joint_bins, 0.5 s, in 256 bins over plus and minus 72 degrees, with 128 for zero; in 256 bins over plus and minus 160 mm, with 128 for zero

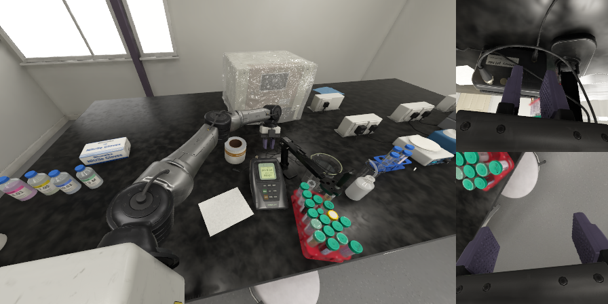R joints 105 8 -90 59 -72 93 6, 621 8 336, -1 15 -99, 73 -67 -11, 94. L joints 76 65 -84 44 -68 96 57, 496 633 104, -8 -43 -90, 98 -19 0, 25. Torso joints 391. Camera 175 81 644, 13 70 -70, 98 -18 0

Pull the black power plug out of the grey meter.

128 128 128 128 128 128 128 255 121 130 127 142 125 117 126 68 128
